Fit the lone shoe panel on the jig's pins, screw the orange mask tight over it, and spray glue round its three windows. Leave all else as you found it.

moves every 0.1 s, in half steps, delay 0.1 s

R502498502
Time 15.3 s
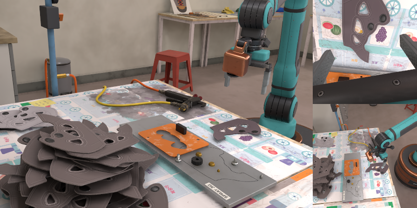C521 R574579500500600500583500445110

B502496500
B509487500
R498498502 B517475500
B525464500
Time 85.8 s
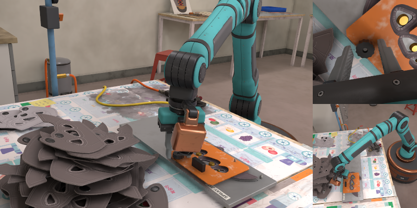C521 R519608439499600500596500527042

R500498502500362500500
R500496500500372500500
R500496500500390500500
R500498502500418500500
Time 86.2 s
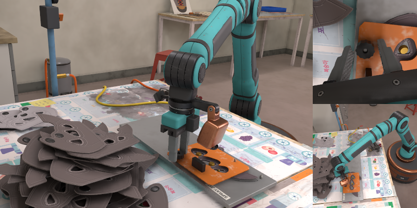C521 R519608439500600500551500586042

R500498502500452500500
hold
R502498502
hold
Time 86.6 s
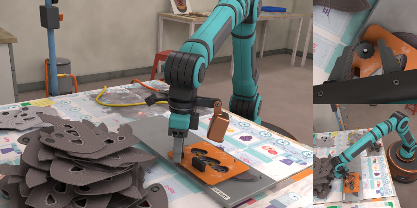C521 R519608439500600500517500599042

hold
R500496502500500500460
R500496502500500500460
R500498502500500500470
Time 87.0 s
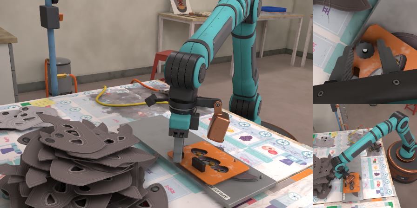C521 R519608439500600500516500599030

hold
R500498500500514500500
R500498500500538500500
R500498500500570500500
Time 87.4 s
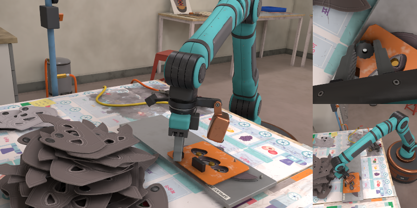C521 R519608439500600500520500598029

R500496500500600500500
R500496500500620500500
R500496500500630500500
R500496500500636500500
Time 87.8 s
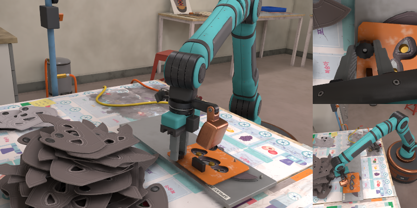C521 R519608439500600501568500574029

R500496500500638500500
R500496500498638500500
R500496500498636500500
R498496500500636502500
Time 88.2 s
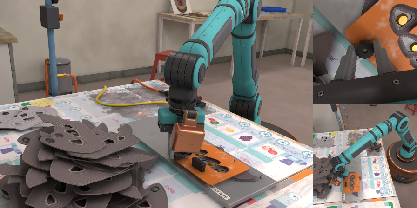C521 R520608439500600501600500506029

R498496500500638502500
R498496500500638502500
R498496500500638502500
R498496500500638502500
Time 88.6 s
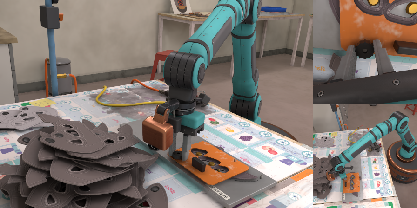C521 R520608439501600500576500435029

R498496500500638502500
R498496500500638502500
R498496500500636502500
R498496502502636502500
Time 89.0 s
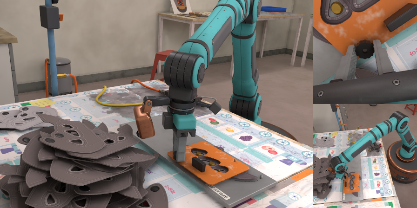C521 R520608439501600500510500400029

R498496502502638502500
R498496502502638500500
R500496502500640500500
R500496500500640500500
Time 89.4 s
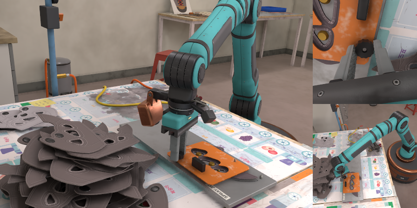C521 R519608439500600500439500421029

R500496498500638500500
R500496498500630500500
R500496498500614500500
R498496500500588500500
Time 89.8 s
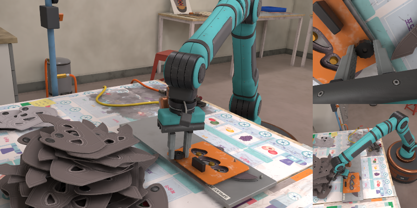C521 R520608439500600501402500482029

hold
hold
hold
hold
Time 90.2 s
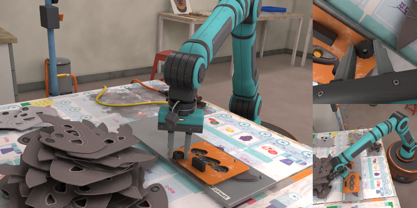C521 R520608439500600501401500511029

hold
R500496502500502502500
hold
hold
hold
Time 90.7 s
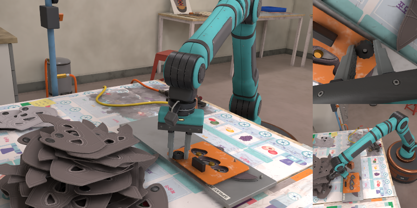C521 R520608439500600501401500513028

hold
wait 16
R500496502498500500522
hold
hold
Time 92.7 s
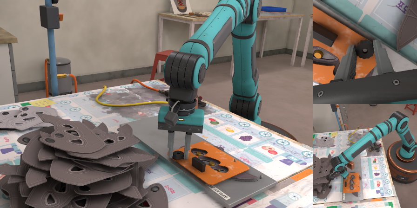C521 R520608439500600500401500513028

hold
R500492502
R500480502
R499458506500494502530
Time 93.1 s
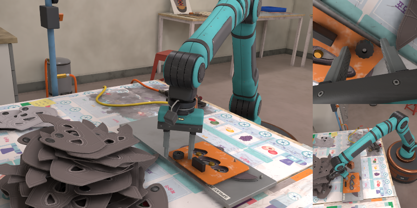C521 R519607439500600500401500513050

R499434514496486507500
R498426530487468514500
R498436551475444523500
R496452569467424530500
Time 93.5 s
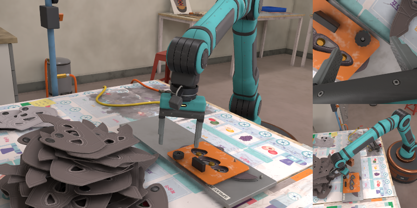C521 R519598442496600496400496503080

R498462579464412535500
R499466586467408542500
R496470589473410550500
R498470591480412557500
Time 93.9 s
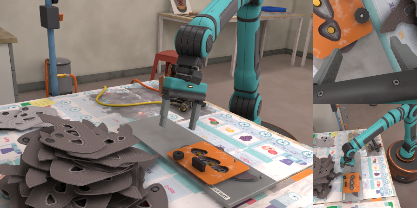C521 R518592454485595472413474459080

R498470591483414562500
R497470593489416565500
R497472595498420569500
R498476598507422573500
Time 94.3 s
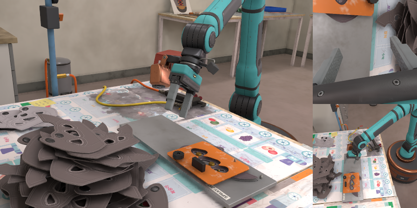C521 R518588468473584453455445429080

R498478598509426573500
R500480598516428573500
R501482602524428572500
R501486604533430570500
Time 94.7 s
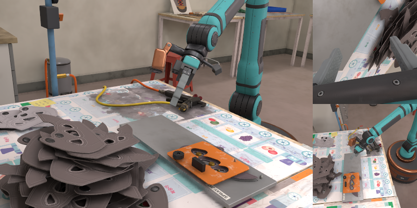C521 R517585484463573443512443419080

R501490602535432566500
R501494602540434563500
R503498605545432558500
R505500605550432553500
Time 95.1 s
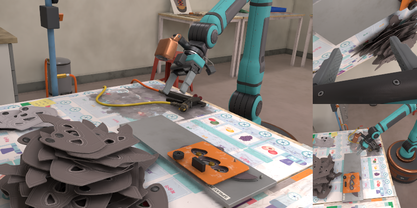C521 R517584500458570442560473424080

R505502603550432545500
R506506601552430537500
R507510604553428529500
R509514604552424523500
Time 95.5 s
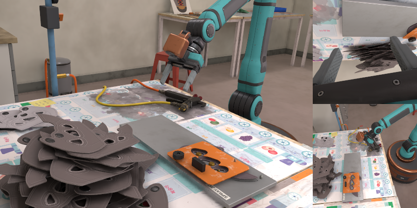C521 R518584517461575446587510451080

R511516604550420516500
R513516605545416507500
R513520607545410499500
R514520609539406490500
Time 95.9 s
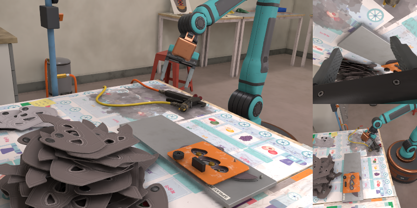C521 R519587534476586454597526498080

R518520610530404484500
R519520608519402475500
R521518604511404468500
R518514593507416465500
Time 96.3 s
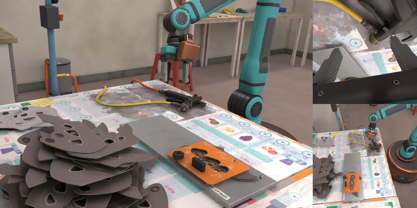C521 R522591551506593464584515552080

R515510575504434468500
R510506549504456478500
R507502528
hold
